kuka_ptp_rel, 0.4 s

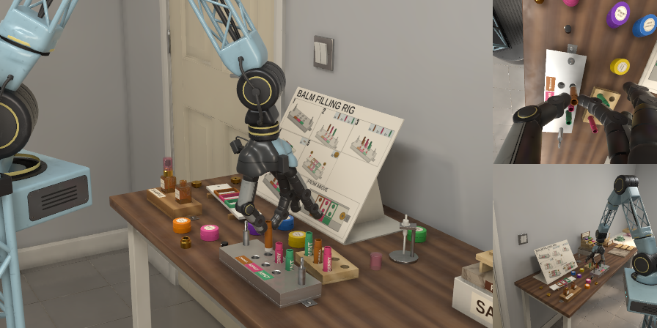R joints 43 24 -10 128 14 26 -49, 388 -393 903, 7 -2 -100, 96 -28 7, 8, tips 0 -18 176, 30 94 176, 0 13 177, -30 102 174. Torso joints 481. Base. Camera -732 -1222 1452, 75 59 -30, 62 -79 0

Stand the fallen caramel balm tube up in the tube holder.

PTP_REL {A1 -1.02, A2 0.99, A3 -0.56, A4 -0.33, A5 -0.72, A6 -0.13, A7 1.15}
GRIP(0.0)
